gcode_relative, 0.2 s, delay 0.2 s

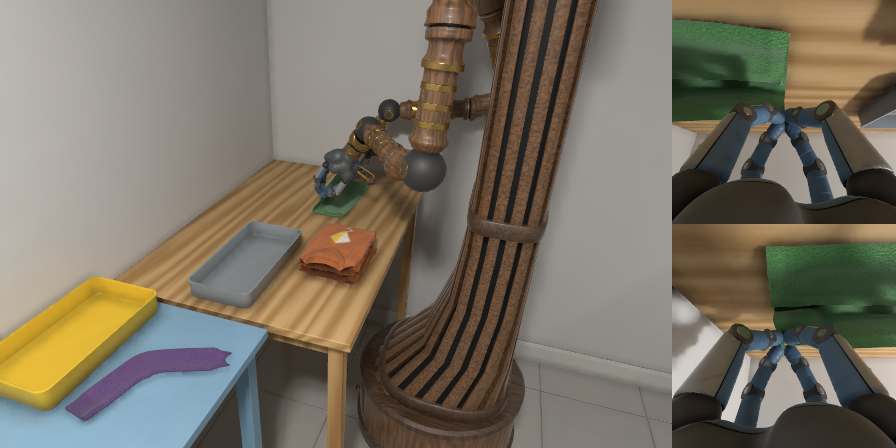R 484 -312 884, 55 0 -84, 60 70 39, 9, tips 0 -15 176, 15 -2 175, -2 14 176, -12 1 175. L 484 -39 890, 54 0 -84, -59 71 -38, 2, tips 0 12 174, 10 1 174, 0 -10 173, -11 0 175. Base. Camera -57 1404 1580, 28 -84 -47, -94 -33 2

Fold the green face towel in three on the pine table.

T1 G91 G1 X-6.8 Y0.0 Z-3.3 A0.0 B-0.3 C0.0 S0.0
T2 G91 G1 X-9.9 Y-0.1 Z-2.7 A0.1 B-1.2 C0.0 S0.0
